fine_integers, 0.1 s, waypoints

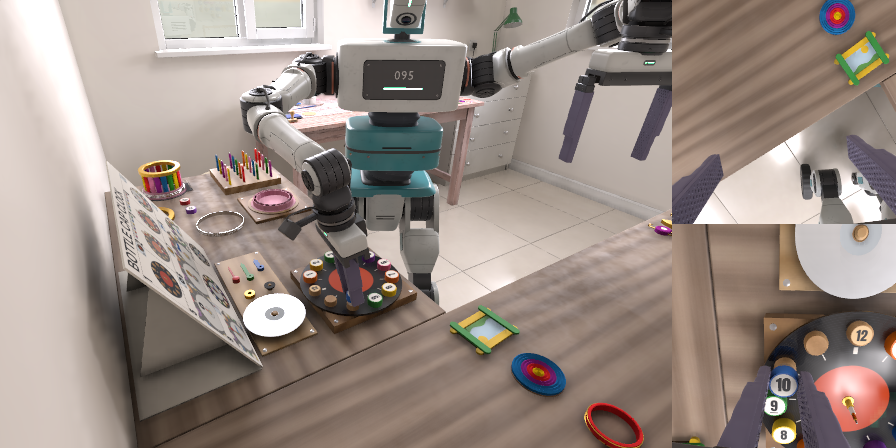R 593 -141 62, -8 19 -98, -92 -38 0, 29. L 520 301 316, 0 0 -100, 9 -100 0, 128. Base. Camera 1171 -182 537, -87 1 -49, 1 100 1
59303,-14090,6151,-25025,16759,2587,2859,52038,30068,31571,-31376,-1385,12,12800,0,0,0

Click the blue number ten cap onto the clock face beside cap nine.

59101,-14288,4751,-25203,16606,2619,1797,52035,30064,31574,-31355,-1137,-24,12800,-1,5,0
